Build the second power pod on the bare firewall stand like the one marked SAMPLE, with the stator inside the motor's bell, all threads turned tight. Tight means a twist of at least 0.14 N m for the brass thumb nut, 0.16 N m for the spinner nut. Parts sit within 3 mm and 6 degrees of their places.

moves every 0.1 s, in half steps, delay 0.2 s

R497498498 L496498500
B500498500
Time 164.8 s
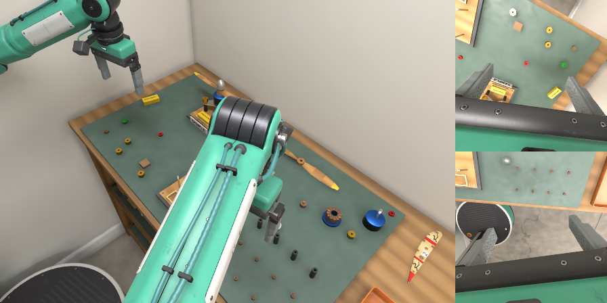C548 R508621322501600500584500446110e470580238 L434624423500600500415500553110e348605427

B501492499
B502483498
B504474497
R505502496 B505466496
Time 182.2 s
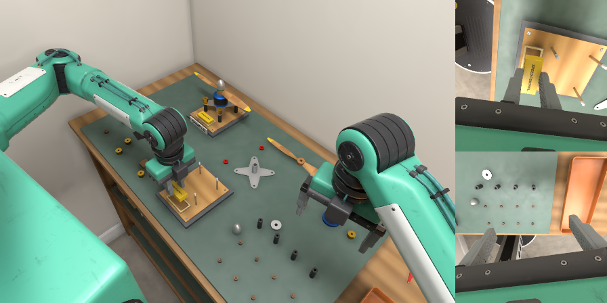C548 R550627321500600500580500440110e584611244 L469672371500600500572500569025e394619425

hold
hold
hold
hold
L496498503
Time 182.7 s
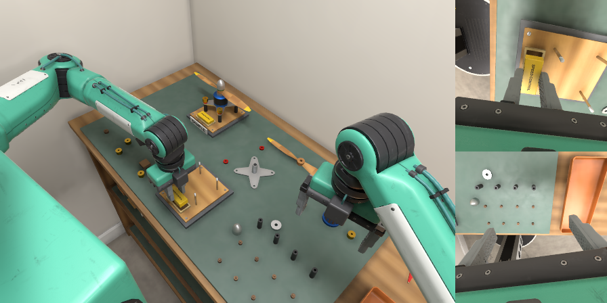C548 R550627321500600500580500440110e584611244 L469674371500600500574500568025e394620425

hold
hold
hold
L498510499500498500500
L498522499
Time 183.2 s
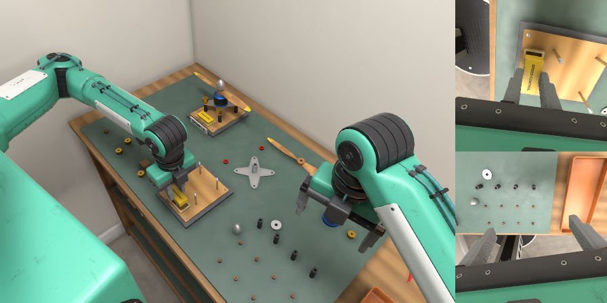C548 R550627321500600500580500440110e584611244 L469674371500600500573500568025e394619425

L498524499501498498500
L498518499
L498512499
L498510499
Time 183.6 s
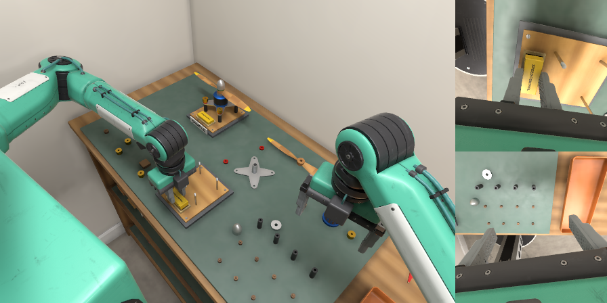C548 R550627321500600500580500440110e584611244 L469679371501600500573500569025e393622424

L498508499
L498504499
L498502499
hold
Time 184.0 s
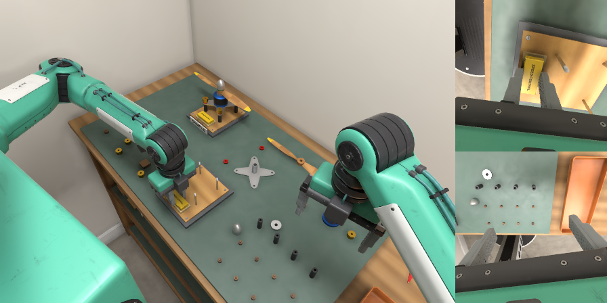C548 R550627321500600500580500440110e584611244 L469680371500600500573500569025e393623424

hold
L498502499500500500510
hold
hold
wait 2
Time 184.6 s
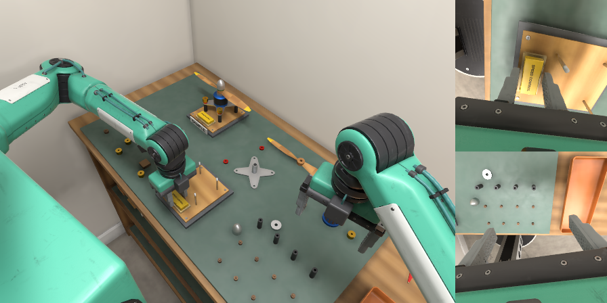C548 R550627321500600500580500440110e584611244 L469681371500600500573500569035e394623424

hold
R491518509498500499460e502500505 L497476501
R483540521498500499460e502496514 L495450506
R475562532500500500460e503490517 L485426526e476452513
R471578541501502498460e502488523 L473416547e455444516
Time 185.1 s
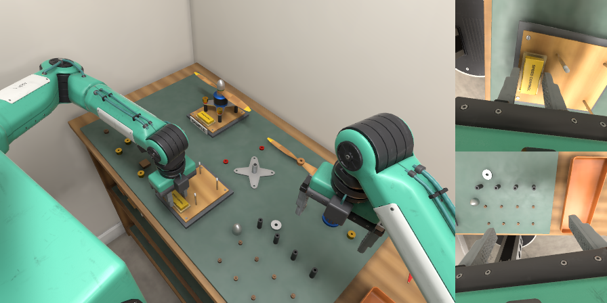C548 R549630322500600499580499440089e584610245 L469677371500600500573500569035e393620424

R467588544501502498466e500506536 L461416566e432442511
R466592546e497534543 L454424576
R466594546e492546547 L452432585
R468594547 L451438587
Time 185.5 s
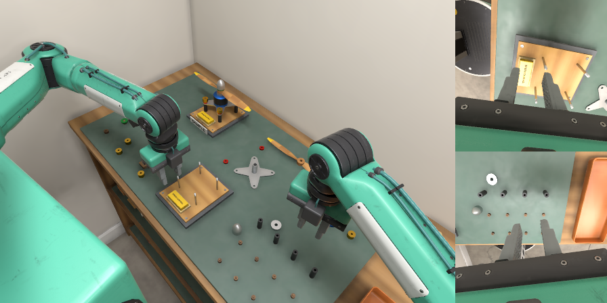C548 R543646331501600499579499439026e584612252 L464661382500600500573500569035e380609427

R470592543 L450444589
R472588540 L449446591500500500500
R480570528 L448452593
R488548516 L447456594
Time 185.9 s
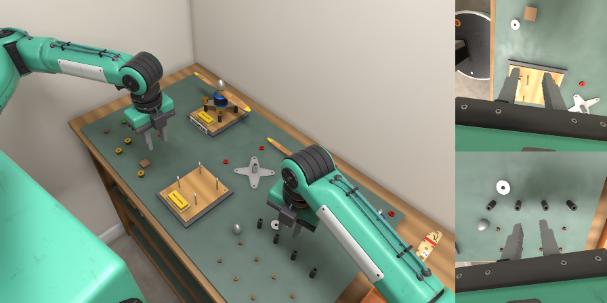C548 R537666340501600499579499439026e581622262 L454649401500600500573500569035e362602425

R495524506 L445460595
L446464596
L446474596e459488484
L448484593e467492486
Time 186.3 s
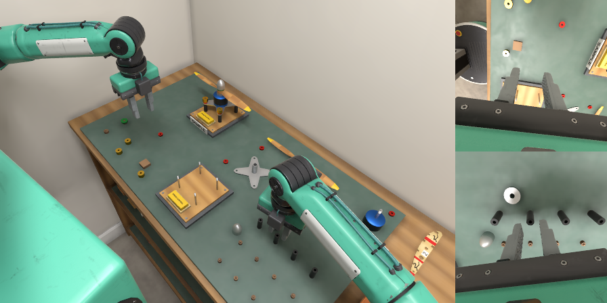C548 R535675344501600499579499439026e580626264 L442640421501600500573500569035e349599421

L460500569e474494490
L475514541e487504494
L489512517e498504499
L498504504
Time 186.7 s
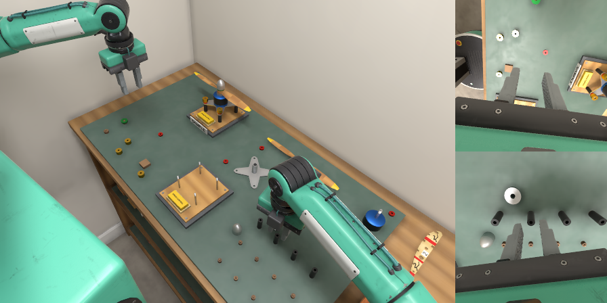C548 R535675344501600499579499439026e580626264 L433638438500600500573500569035e343598418

hold
hold
hold
hold
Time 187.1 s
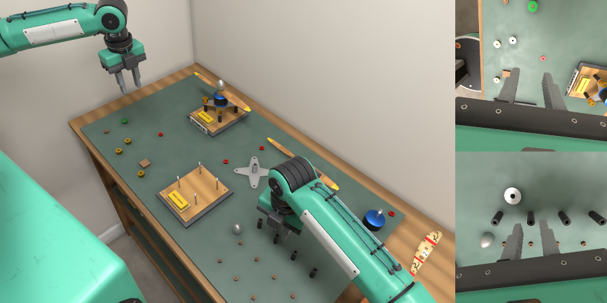C548 R535675344501600499579499439026e580626264 L432640439500600500573500569035e343598418

R501500498 L502498496
R502500496 L503498495
hold
hold
hold
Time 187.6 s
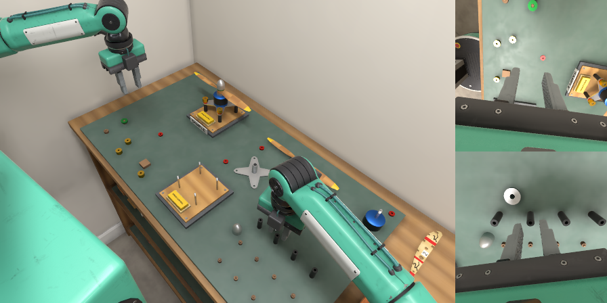C548 R535675344501600499579499439026e580626263 L433640439500600500573500569035e343598418

R499510497
R498524499
R498530499
R498528499
R501520498502502501500
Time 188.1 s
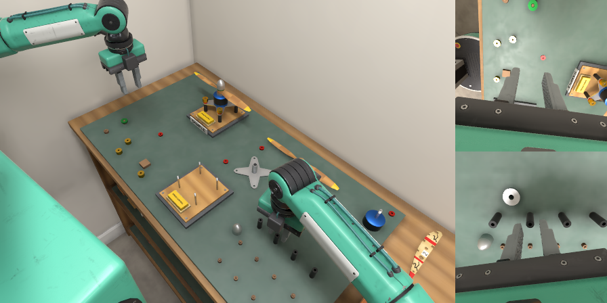C548 R535679344501600499579499439026e580628263 L433640439500600500573500569035e343598418

R501512498
L499498497
hold
R499498497500500500474
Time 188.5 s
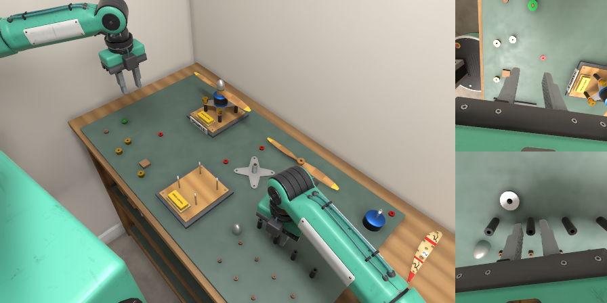C548 R535683344501600500579499438026e579629262 L433640439500600500573500569035e343598418

hold
hold
hold
hold
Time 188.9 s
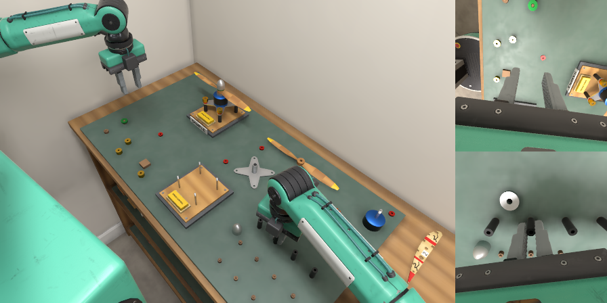C548 R535683344500600500579499438012e579629262 L433640439500600500573500569035e343598418

hold
R498484499e504486506
R498468499
R498444499
R495426502
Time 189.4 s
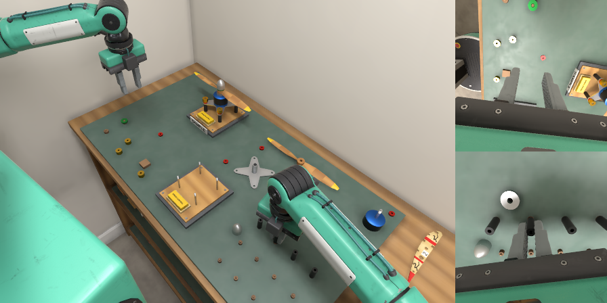C548 R535680344501600500579499438011e580627263 L433640439500600500573500569035e343598418

R481412515
R465410530
R450422549
R434442561e484464601
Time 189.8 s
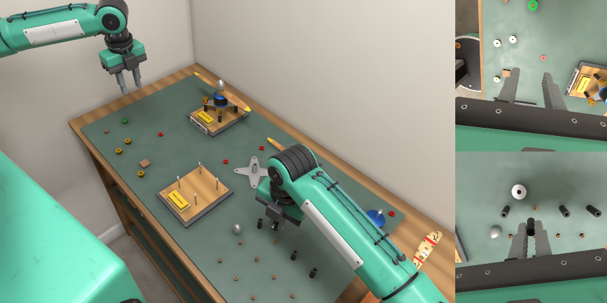C548 R532663347500600500579500438011e580621270 L433640439500600500573500569035e343598418

R426464571e476458608
R422480573e465472608
R419494574
R421504575
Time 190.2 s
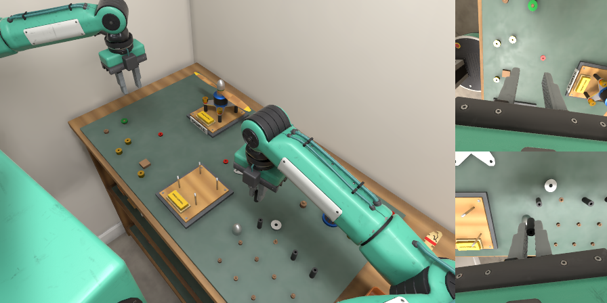C548 R517655362501600499579499438011e575615292 L433640439500600500573500569035e343598418

R423516571
R427524567503502499500
R445528549
R467524531
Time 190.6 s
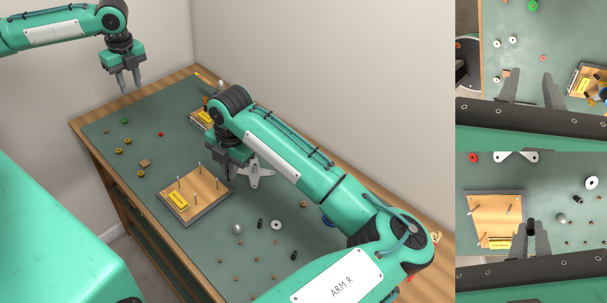C548 R501658377501600499578499438011e563617311 L433640439500600500573500569035e343598418

R488514512
hold
hold
hold
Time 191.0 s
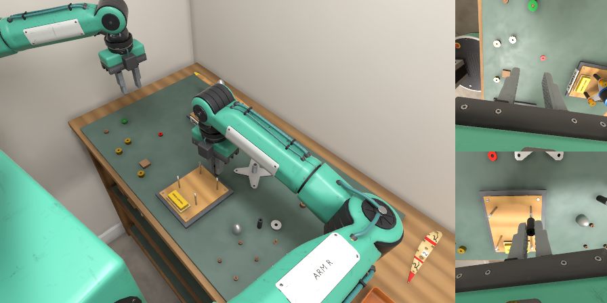C548 R496661382501600500578499438011e559619315 L433640439500600500573500569035e343598418

R501508498
R501518498
R502522496
R502520496
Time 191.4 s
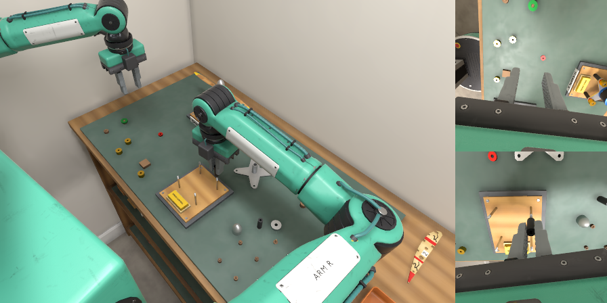C548 R496663382501600500578499438011e559620315 L432640439500600500573500569035e343598418

R502518496
R501516498
R501514498
R499512497
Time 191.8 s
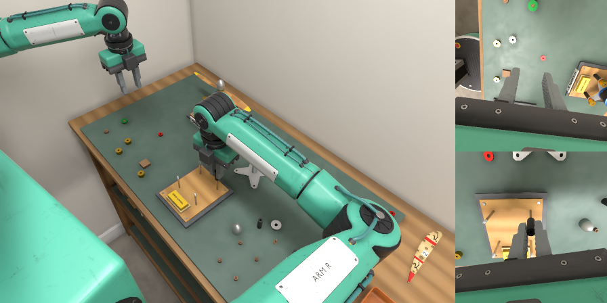C548 R497667382501600500578499438011e559622314 L433640439500600500573500569035e343598418

R500508496
hold
hold
R499502497e503496499
R499498497
